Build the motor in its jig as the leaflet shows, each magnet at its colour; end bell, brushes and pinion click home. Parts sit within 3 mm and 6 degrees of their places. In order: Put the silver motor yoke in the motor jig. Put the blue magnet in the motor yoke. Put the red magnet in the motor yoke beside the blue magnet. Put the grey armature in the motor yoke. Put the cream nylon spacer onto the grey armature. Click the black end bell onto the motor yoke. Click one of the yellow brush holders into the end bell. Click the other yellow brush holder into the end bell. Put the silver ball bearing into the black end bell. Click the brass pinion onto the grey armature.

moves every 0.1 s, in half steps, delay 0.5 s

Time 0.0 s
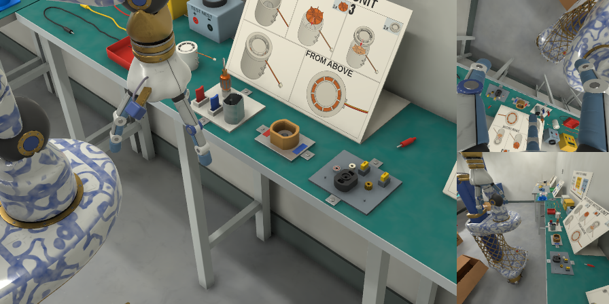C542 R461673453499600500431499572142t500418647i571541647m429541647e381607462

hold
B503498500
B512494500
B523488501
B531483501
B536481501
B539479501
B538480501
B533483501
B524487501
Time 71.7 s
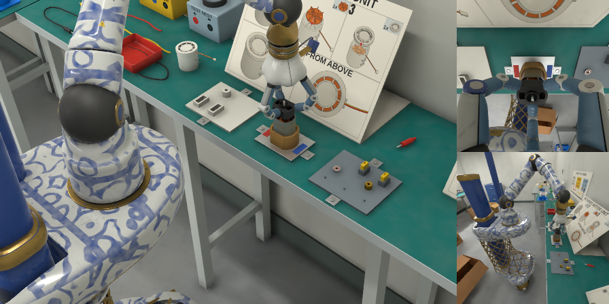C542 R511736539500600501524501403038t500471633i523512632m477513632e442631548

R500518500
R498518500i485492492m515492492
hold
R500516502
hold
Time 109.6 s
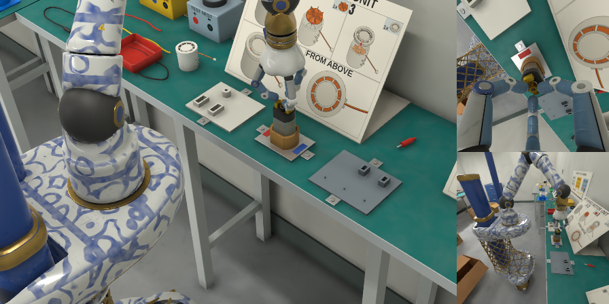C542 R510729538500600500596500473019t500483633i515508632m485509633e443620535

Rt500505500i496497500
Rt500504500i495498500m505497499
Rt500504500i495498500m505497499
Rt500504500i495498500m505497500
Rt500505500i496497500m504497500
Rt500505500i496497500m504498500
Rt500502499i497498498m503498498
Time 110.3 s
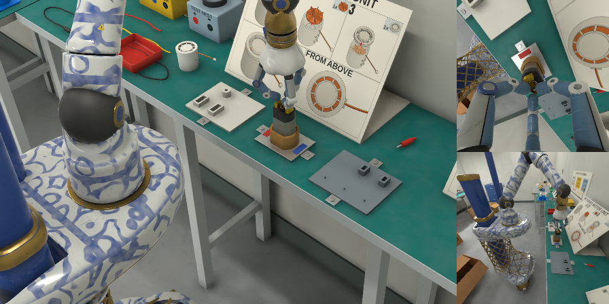C542 R510729538500600500596500473010t500487633i512507633m489507633e443620535

Rt500503498i495497497m505497497
Rt500503497i495497496
hold
hold
hold
R500504500
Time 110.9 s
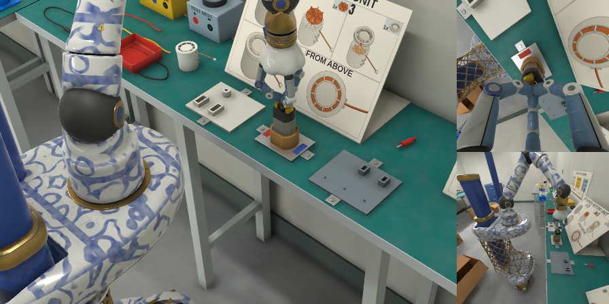C542 R510729538500600500596500473000t500493633i507504634m494504634e443620535

R500508500
R500508500
R498512500
R498514500
R498516500
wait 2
R500486502t500502500i496498499m503498499
R497456505t500495503i503502502m496503502
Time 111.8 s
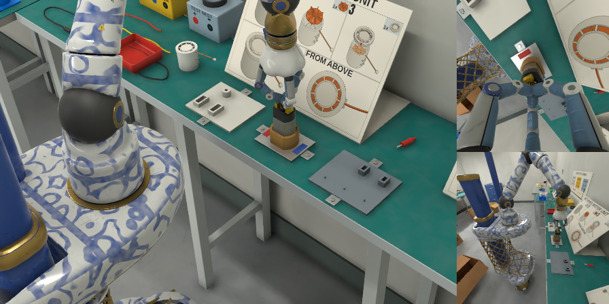C542 R510730538500600500596500473000t500493632i507503633m494503633e443620535

R494434519t500481505i516510505m483510505
R490428537t500472507i525515506m474515506
R486438554t500475505i523514505m477513505e469494500
R483448562t500485502e471500510
R484462554i506503500
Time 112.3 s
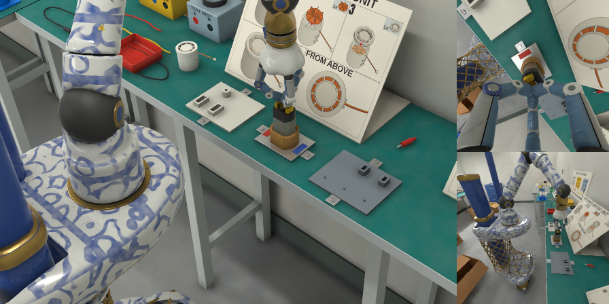C542 R510729539500600500596500473000t500493632i507504633m494504633e443620535

R489478541i502501500
R495490522
hold
hold
R500500500
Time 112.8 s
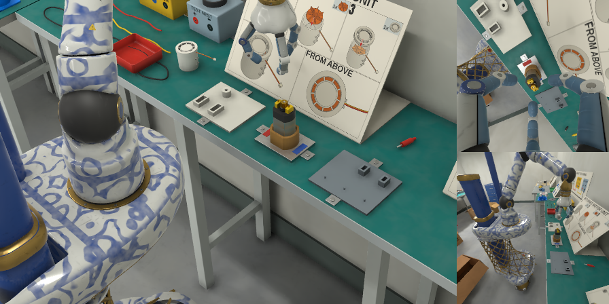C542 R506711551500600500596500473058t500463640i532519640m468519639e434616532

hold
hold
hold
hold
hold
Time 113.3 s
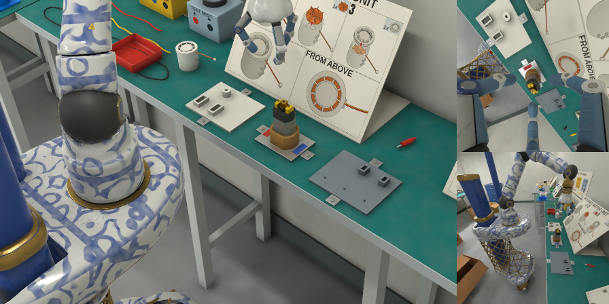C542 R505709555500600500596500473060t500462639i533519640m467519639e433617533

hold
hold
hold
hold
hold
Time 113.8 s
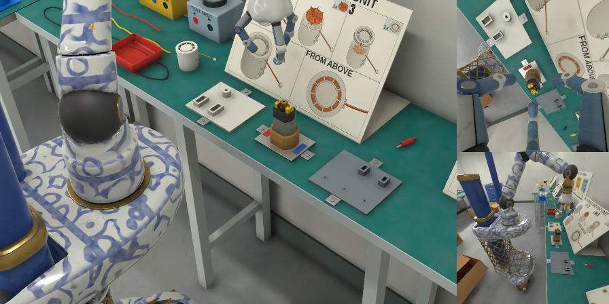C542 R505709555500600500596500473060t500462639i533519640m467519639e433617533

hold
hold
hold
hold
hold
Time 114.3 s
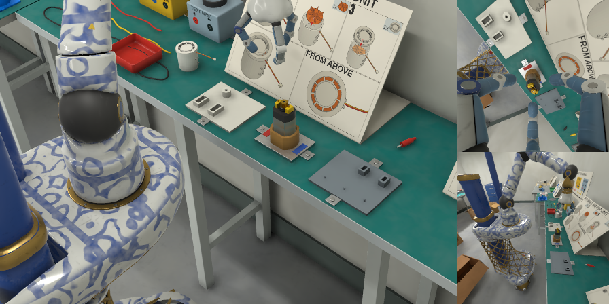C542 R505709555500600500596500473060t500462639i533519640m467519639e433617533

done
